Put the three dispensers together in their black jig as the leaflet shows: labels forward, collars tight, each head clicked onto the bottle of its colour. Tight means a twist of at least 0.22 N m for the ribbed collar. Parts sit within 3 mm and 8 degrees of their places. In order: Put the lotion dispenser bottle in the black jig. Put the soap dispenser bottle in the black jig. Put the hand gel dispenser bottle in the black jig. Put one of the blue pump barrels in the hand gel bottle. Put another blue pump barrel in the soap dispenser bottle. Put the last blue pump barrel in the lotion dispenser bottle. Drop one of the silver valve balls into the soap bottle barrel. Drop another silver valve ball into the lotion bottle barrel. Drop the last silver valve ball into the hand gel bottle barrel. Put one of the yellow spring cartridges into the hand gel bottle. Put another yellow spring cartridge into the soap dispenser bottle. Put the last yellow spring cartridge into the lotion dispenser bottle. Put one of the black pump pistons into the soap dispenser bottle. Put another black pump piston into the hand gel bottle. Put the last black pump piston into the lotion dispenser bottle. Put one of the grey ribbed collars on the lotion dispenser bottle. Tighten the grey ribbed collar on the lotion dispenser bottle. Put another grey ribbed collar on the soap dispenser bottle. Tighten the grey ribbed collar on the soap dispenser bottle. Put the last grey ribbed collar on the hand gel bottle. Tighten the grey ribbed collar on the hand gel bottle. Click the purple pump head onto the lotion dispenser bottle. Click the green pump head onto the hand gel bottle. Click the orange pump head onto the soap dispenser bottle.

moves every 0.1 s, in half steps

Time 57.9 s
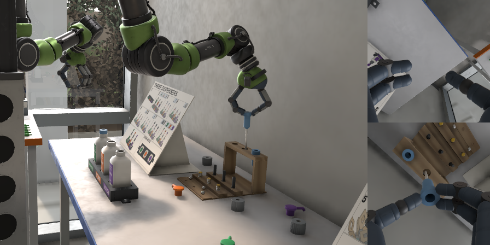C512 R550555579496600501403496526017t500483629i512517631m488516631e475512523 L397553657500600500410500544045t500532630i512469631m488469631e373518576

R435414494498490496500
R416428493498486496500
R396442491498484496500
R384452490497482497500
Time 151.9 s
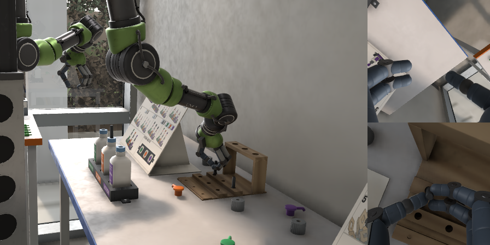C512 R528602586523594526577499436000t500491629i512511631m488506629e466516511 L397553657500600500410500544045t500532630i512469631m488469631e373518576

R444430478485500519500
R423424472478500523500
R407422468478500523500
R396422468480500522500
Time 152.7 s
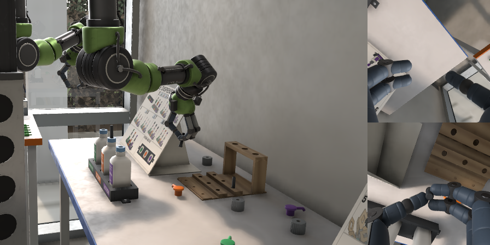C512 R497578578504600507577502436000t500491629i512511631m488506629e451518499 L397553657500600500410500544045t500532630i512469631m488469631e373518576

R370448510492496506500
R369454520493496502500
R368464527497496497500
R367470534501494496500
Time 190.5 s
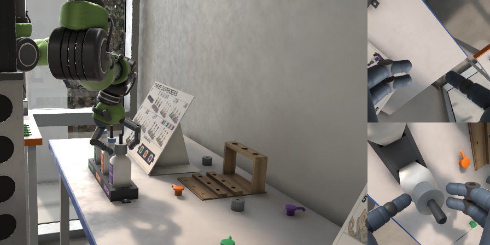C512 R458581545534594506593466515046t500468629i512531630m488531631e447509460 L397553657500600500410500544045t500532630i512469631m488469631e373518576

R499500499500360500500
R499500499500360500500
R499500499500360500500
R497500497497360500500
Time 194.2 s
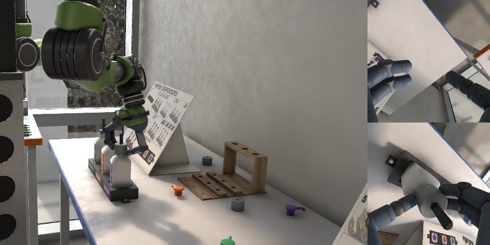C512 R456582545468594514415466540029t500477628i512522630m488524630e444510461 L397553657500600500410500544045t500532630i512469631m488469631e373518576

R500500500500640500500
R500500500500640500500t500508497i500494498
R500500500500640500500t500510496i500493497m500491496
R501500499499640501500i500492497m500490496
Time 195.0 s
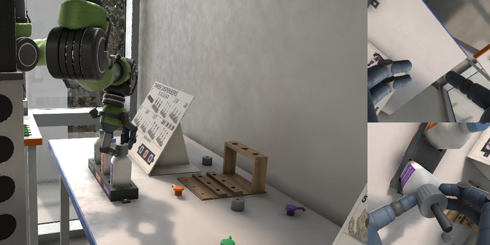C512 R457582546520594528554466577029t500477628i512521630m488524631e446509459 L397553657500600500410500544045t500532630i512469631m488469631e373518576

R499502499501642501500
R500502500501642501500
R500502500501642501500
R499502501501640501500
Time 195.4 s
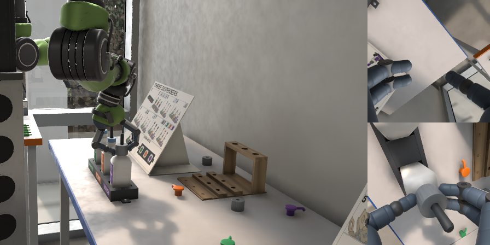C512 R457582545534594504593466513029t500477628i512521630m488524631e447510460 L397553657500600500410500544045t500532630i512469631m488469631e373518576

R499502501503640500500
R499502501503642500500
R500502500504642498500
R500502500504642498500
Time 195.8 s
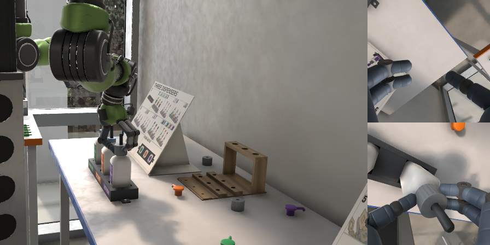C512 R457582545526594477572465440029t500477628i512521630m488524631e447510462 L397553657500600500410500544045t500532630i512469631m488469631e373518576

R500502500503640497500
R500502500501630499500t500507497i500495498m500492497
R501500501501590499500t500502499i500498499m500498499
R501498501501536499500t500499500i500501500m500501500
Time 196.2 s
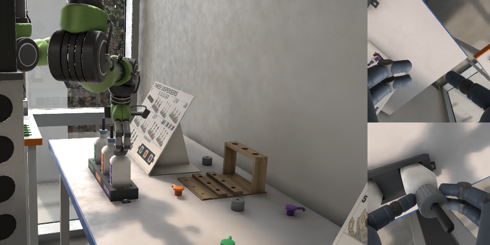C512 R457582544508594466522465409030t500476628i512522630m488524631e446511462 L397553658500600500410500544045t500532630i512469631m488469631e373518576

R500498500501466499500t500498500i500502500m500502500
R499498499501410499500t500497500i500503500m500503500
R499498499501378499500t500496500i500505500m500504500
R499498499500364500500t500493501i500508500m500505500
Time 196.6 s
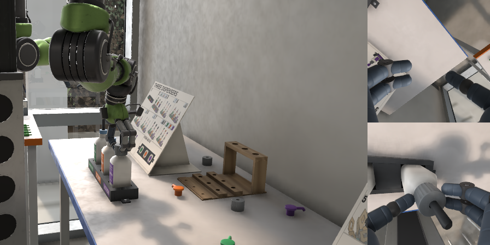C512 R457582544523594474560465428038t500472628i512526630m488528631e447510462 L397553657500600500410500544045t500532630i512469631m488469631e373518576

R499498499501362501500i500506500
R497498500501360501500t500497501
R497498500501360501500
R499498501500360500500
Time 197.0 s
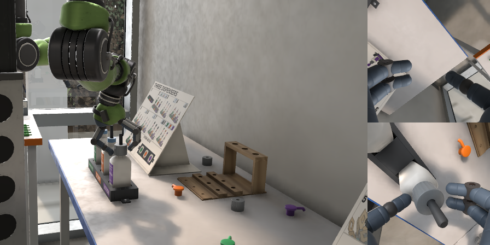C512 R457582545535594499594465495046t500468629i512531630m488531631e447510460 L397553657500600500410500544045t500532630i512469631m488469631e373518576

R497500500499360501500
R499500499499360501500
R499500499499360501500
R499500499500360500500
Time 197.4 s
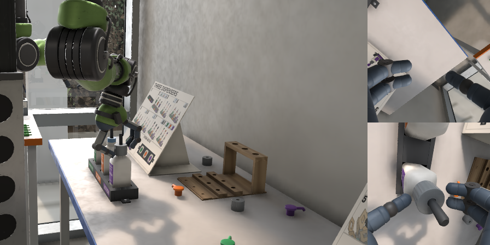C512 R457582546524594525567466566046t500468629i512531630m488531631e446509459 L397553657500600500410500544045t500532630i512469631m488469631e373518576

R499500499500360500500
R499500499499360499500
R499500499499360499500
R499500499499360499500
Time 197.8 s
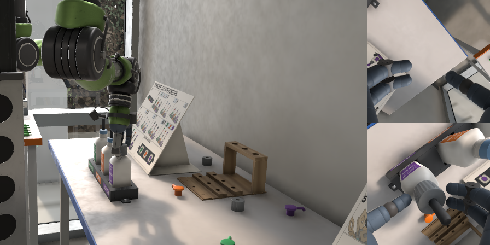C512 R457582546498594535497465594046t500468629i512531630m488531631e445509459 L397553657500600500410500544045t500532630i512469631m488469631e373518576

R499500499499360499500
R500500497499360499500
R500500497499360499500
R500498497499360499500
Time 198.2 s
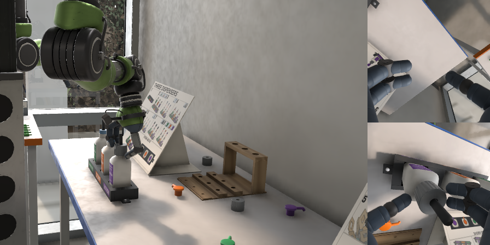C512 R456582546473594522429465562046t500468629i512531630m488531631e444510460 L397553657500600500410500544045t500532630i512469631m488469631e373518576

R500498497500360497500
R500498497501360499500
R500500497501360499500
R499500499501360499500
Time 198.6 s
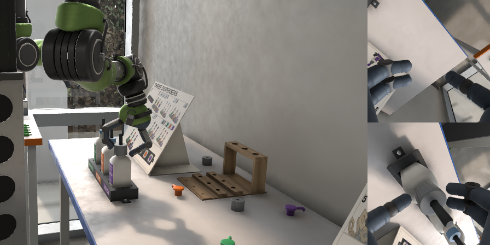C512 R456582545465594496407465490046t500468629i512531630m488531631e444510462 L397553657500600500410500544045t500532630i512469631m488469631e373518576

R499500499501360499500
R500500500501360499500
R501500499501360499500
R501500499501370499500t500505500i500495500m500495499
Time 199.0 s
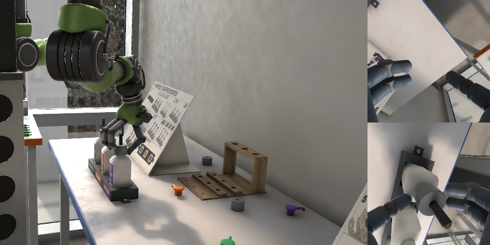C512 R456582545480594472444465425046t500468629i512531630m488531631e445511463 L397553657500600500410500544045t500532630i512469631m488469631e373518576

R500500500501410499500
R500502500t500505500m500495500
Rt500505500i500495500m500495500
Rt500505500i500495500m500495500
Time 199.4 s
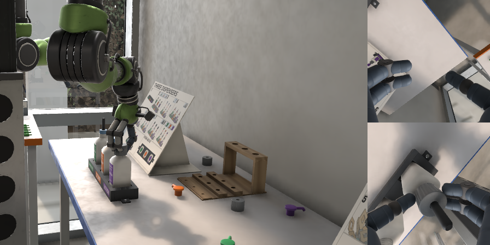C512 R456582545489594468468466411034t500474629i512525630m488525631e446511463 L397553657500600500410500544045t500532630i512469631m488469631e373518576

Rt500505500m500495500
R500500497500500500500t500501500i500500501m500499500
Rt500505498i500497499m500496499
Rt500510495i500493497m500493497
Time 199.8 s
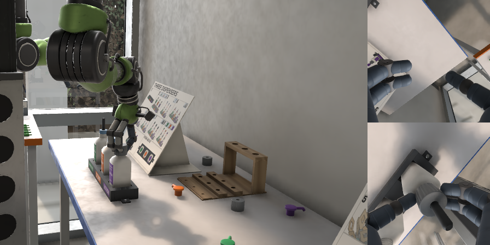C512 R457582545489594468468466411032t500475630i512524631m488524631e446511463 L397553657500600500410500544045t500532630i512469631m488469631e373518576

R500500497500528500500t500513493i500490496m500490496
R500502497500574500500i500491496
R500502497500614500500t500512494i500490496m500489496
R499502499500634500500
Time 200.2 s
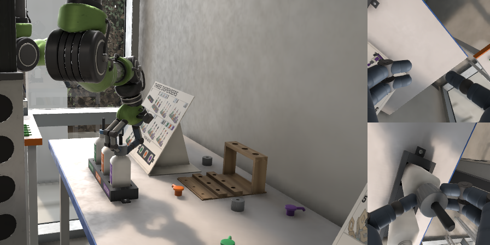C512 R456582545479594473441466427029t500478628i512523630m488524631e445511462 L397553657500600500410500544045t500532630i512469631m488469631e373518576

R500500497500640500500t500511495
R500500497500640500500
R500500497500642500500
R500502500499642499500
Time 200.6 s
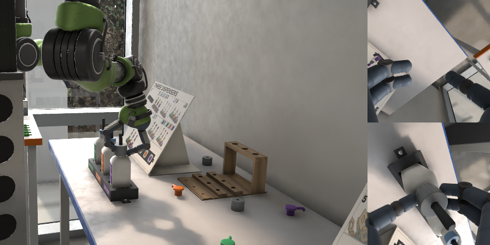C512 R456583545465594501406465503028t500477628i512522630m488523631e444510461 L397553657500600500410500544045t500532630i512469631m488469631e373518576

R500502500499642499500
R500500500499642499500
R499500499500642500500
R500500500500642500500
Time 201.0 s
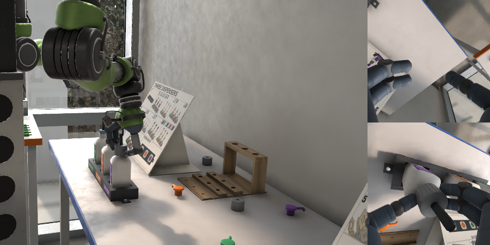C512 R456583546475594524432466565028t500477628i512522630m488523631e444509460 L397553657500600500410500544045t500532630i512469631m488469631e373518576

R501500499500640500500
R501500499499640501500
R499500499499642501500
R499502499500642503500
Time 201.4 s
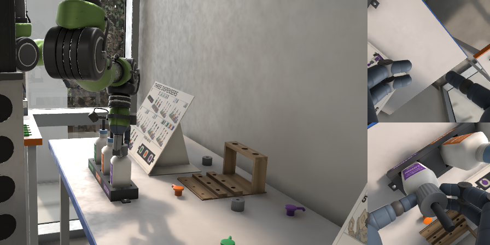C512 R457583546505594534512466593028t500477628i512522630m488523631e445509459 L397553657500600500410500544045t500532630i512469631m488469631e373518576

R499502499501642501500
R500502500501642501500
R500500500501642501500
R500500500501642501500
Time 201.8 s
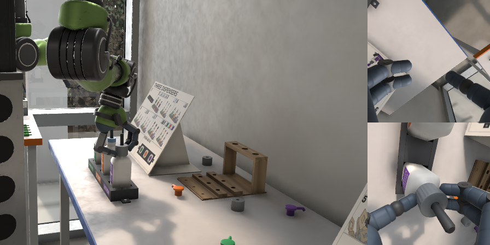C512 R457583546528594520577466554028t500477628i512522630m488523631e446509460 L397553657500600500410500544045t500532630i512469631m488469631e373518576

R500502500501642501500
R500502500501644501500
R500502500501644501500
R500502500503642500500t500510496i500491496m500489495
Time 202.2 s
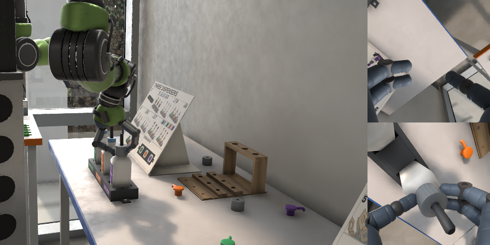C512 R457583545533594492592466479028t500477628i512522630m488524631e447510461 L397553658500600500410500544045t500532630i512469631m488469631e373518576

R499500501503614500500t500505499i500495499m500495498
R500500500503568500500t500499500i500500501m500499500
R500498500503500500500t500499500i500502500m500502500
R501498499501436499500t500498500i500503500m500503500
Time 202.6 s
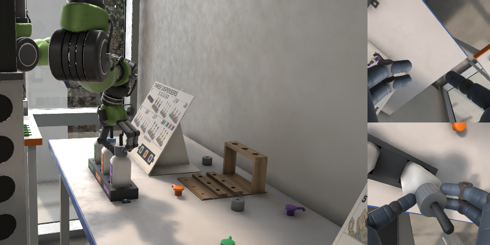C512 R457583545529594482581466451032t500475629i512524631m488525631e447510462 L397553657500600500410500544045t500532630i512469631m488469631e373518576

R500498497501390499500t500497499i500504499m500504499
R499498499501368499500t500493500i500507499m500507499
R499498499500360500500t500492501i500506500m500505500
R497498500500358500500t500495501m500503500
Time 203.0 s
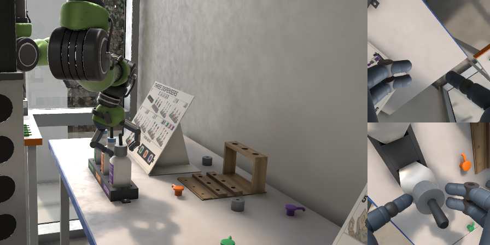C512 R458582545534594508592465520045t500468629i512530630m488531631e447510460 L397553657500600500410500544045t500532630i512469631m488469631e373518576

R499498499499358501500
R499500499499358501500
R499500499499358501500
R499500499500358500500
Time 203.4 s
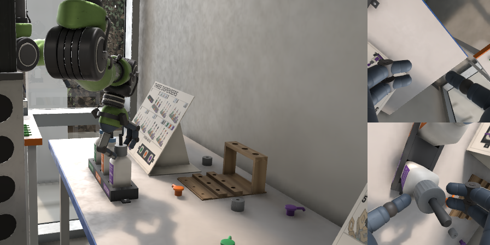C512 R457582546520594528555466576047t500467629i512531630m488531631e446509459 L397553657500600500410500544045t500532630i512469631m488469631e373518576

R499500499500358500500
R499500499499360499500
R499500499499360499500
R499498499499358499500
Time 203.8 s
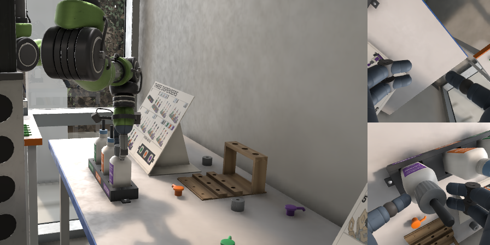C512 R457583546489594533472465589047t500467629i512531630m488531631e444509460 L397553657500600500410500544045t500532630i512469631m488469631e373518576

R500498497499358499500
R500500497499358499500
R500500497499358499500
R499500499499358499500
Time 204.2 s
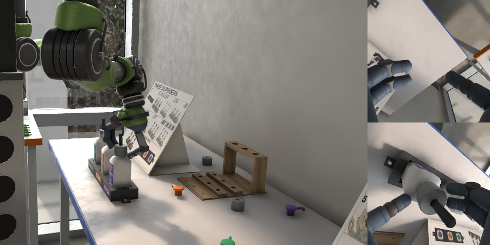C512 R456582546470594517419465547047t500467629i512531630m488531631e444510461 L397553657500600500410500544045t500532630i512469631m488469631e373518576

R499500499501358499500
R499500499501358499500
R500500497501358499500
R500498497501360499500
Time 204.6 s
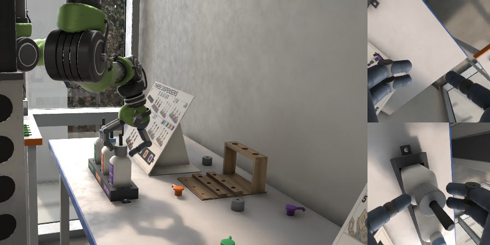C512 R456583545469594485414465462047t500467629i512531630m488531631e445510462 L397553657500600500410500544045t500532630i512469631m488469631e373518576

R500498497501360499500
R500498500501360499500i500499500m500499500
R500500500501388499500t500505500i500495500m500495500
R500502500501432501500
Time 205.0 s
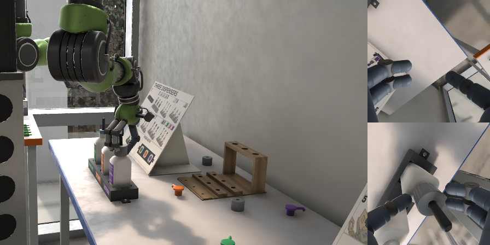C512 R456582545487594468462466414042t500470629i512529630m488529631e446511463 L397553657500600500410500544045t500532630i512469631m488469631e373518576

R501502499i500495500m500495500
Rt500505500i500495500m500495500
Rt500505500i500495500m500495500
Ri500495500m500495500
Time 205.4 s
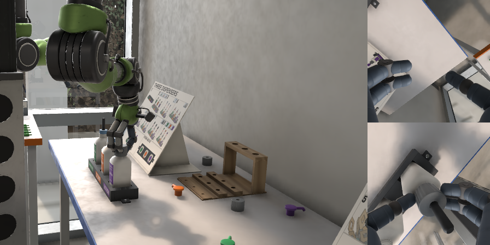C512 R457583545489594468469466411032t500474629i512523630m488524631e445511463 L397553657500600500410500544045t500532630i512469631m488469631e373518576

Rt500499500i500495500m500500499
Rt500503499i500498500m500498499
R499500499500510500500t500509496i500496498m500494497
R499502499499546499500t500513494i500494497m500491497
R500504497499586499500t500509495i500495497m500493497
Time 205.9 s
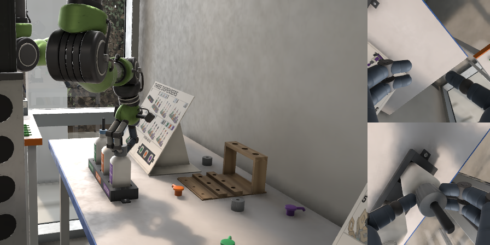C512 R456583545484594469456465417029t500476628i512522630m488523630e445511463 L397553657500600500410500544045t500532630i512469631m488469631e373518576

R500502497500614500500t500509496i500494497m500492497
R500502497501626499500t500508497
R500502497501628499500t500509497i500493497
R500502497499628499500t500510496i500492497m500491497
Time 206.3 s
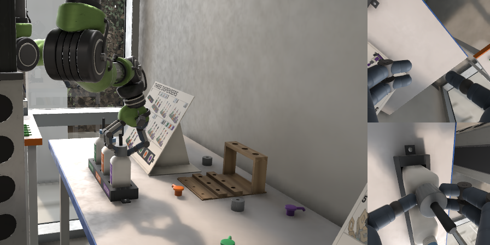C512 R456583545468594488412466467029t500476628i512522630m488523630e444510462 L397553657500600500410500544045t500532630i512469631m488469631e373518576

R500502497499628499500t500511495i500491496m500490496
R500502500499630499500m500489496
R500500500500630500500t500511495
R500500500500620500500t500508497i500494498m500493498
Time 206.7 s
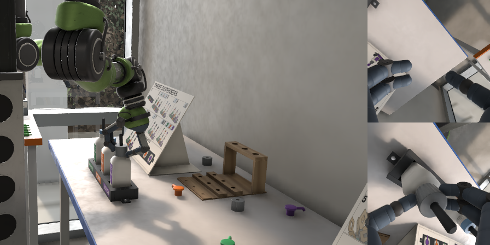C512 R456583545468594513413466537029t500477628i512522630m488523630e444510461 L397553657500600500410500544045t500532630i512469631m488469631e373518576

R500498497500582500500t500502499i500498499m500498499
R501498499500534500500t500499500i500501500m500501500
R500498500499468501500t500498500i500502500m500502500
R499498501499418501500t500497500i500503500m500503500
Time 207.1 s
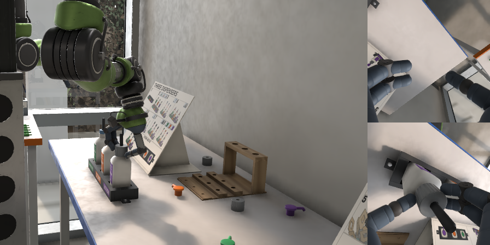C512 R456583545470594517419466548033t500474628i512524630m488525631e444510461 L397553657500600500410500544045t500532630i512469631m488469631e373518576

R499498501500386500500t500496500i500505500m500504500
R500498500501374499500t500493500i500507500m500506500
R500498500501372499500t500495501
R501498499501372499500
